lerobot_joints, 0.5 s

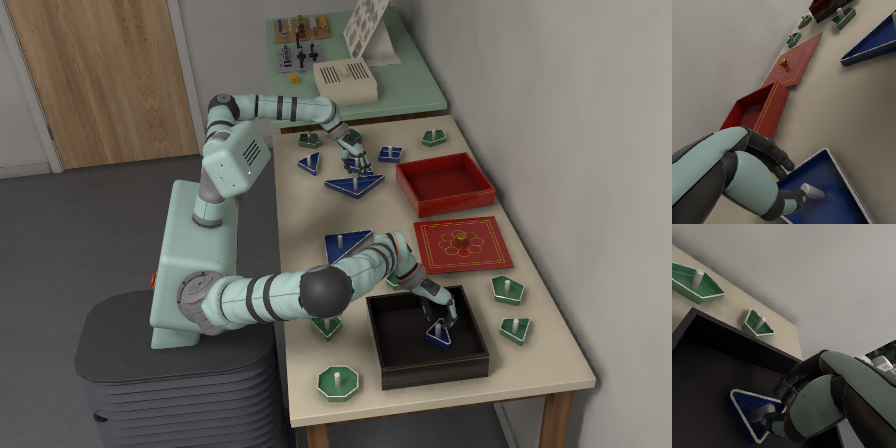R joints 134 67 -112 112 97 -88 133, 598 -206 873, 2 -1 -100, 86 -52 2, 19, tips 13 23 104, 18 55 105, 3 55 105. L joints 113 118 -103 101 142 -58 -25, 498 473 866, -1 0 -100, -84 55 1, 22, tips 13 -22 104, 18 -57 105, 4 -56 105. Torso joints 101. Base. Camera 341 -1302 1924, 4 82 -57, 99 -10 -7
{"right_j1.pos": 133.8, "right_j2.pos": 66.7, "right_j3.pos": -112.1, "right_j4.pos": 112.2, "right_j5.pos": 97.5, "right_j6.pos": -88.2, "right_j7.pos": 133.2, "right_grip.pos": 24, "right_thumb_x.pos": 12.5, "right_thumb_y.pos": 23.4, "right_thumb_z.pos": 104.3, "right_index_x.pos": 17.7, "right_index_y.pos": 55.1, "right_index_z.pos": 105.0, "right_middle_x.pos": 2.9, "right_middle_y.pos": 55.0, "right_middle_z.pos": 105.1, "left_j1.pos": 112.9, "left_j2.pos": 117.7, "left_j3.pos": -103.0, "left_j4.pos": 100.8, "left_j5.pos": 142.4, "left_j6.pos": -57.7, "left_j7.pos": -24.7, "left_grip.pos": 27, "left_thumb_x.pos": 12.9, "left_thumb_y.pos": -22.2, "left_thumb_z.pos": 104.0, "left_index_x.pos": 17.8, "left_index_y.pos": -56.7, "left_index_z.pos": 105.1, "left_middle_x.pos": 3.5, "left_middle_y.pos": -56.5, "left_middle_z.pos": 105.0, "t1.pos": 100.8, "forward.pos": 0.0, "left.pos": 0.0, "turn_left.pos": 0.0}

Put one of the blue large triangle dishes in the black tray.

{"right_j1.pos": 137.9, "right_j2.pos": 83.4, "right_j3.pos": -108.4, "right_j4.pos": 116.9, "right_j5.pos": 100.8, "right_j6.pos": -87.9, "right_j7.pos": 113.0, "right_grip.pos": 27, "right_thumb_x.pos": 12.5, "right_thumb_y.pos": 22.3, "right_thumb_z.pos": 104.4, "right_index_x.pos": 17.7, "right_index_y.pos": 56.6, "right_index_z.pos": 105.0, "right_middle_x.pos": 3.9, "right_middle_y.pos": 57.1, "right_middle_z.pos": 105.3, "left_j1.pos": 112.9, "left_j2.pos": 117.7, "left_j3.pos": -103.0, "left_j4.pos": 100.9, "left_j5.pos": 142.3, "left_j6.pos": -57.7, "left_j7.pos": -24.6, "left_grip.pos": 27, "left_thumb_x.pos": 12.7, "left_thumb_y.pos": -22.0, "left_thumb_z.pos": 104.0, "left_index_x.pos": 17.7, "left_index_y.pos": -56.8, "left_index_z.pos": 105.1, "left_middle_x.pos": 3.5, "left_middle_y.pos": -56.4, "left_middle_z.pos": 105.0, "t1.pos": 100.8, "forward.pos": 0.0, "left.pos": 0.0, "turn_left.pos": 0.0}
